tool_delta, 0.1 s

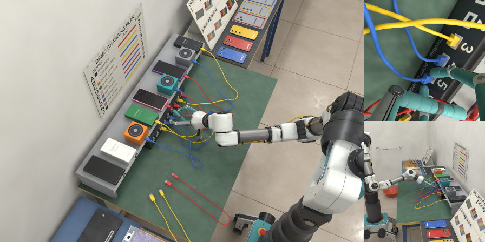R -54 1350 908, -71 56 43, -49 -83 27, 46, tips 0 54 154, 15 8 200, -15 8 200. Base. Camera 1385, -1 83 55, 100 1 0

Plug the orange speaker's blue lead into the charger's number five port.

R500500500500500500499t500500500i499500500m499500499 B500500500
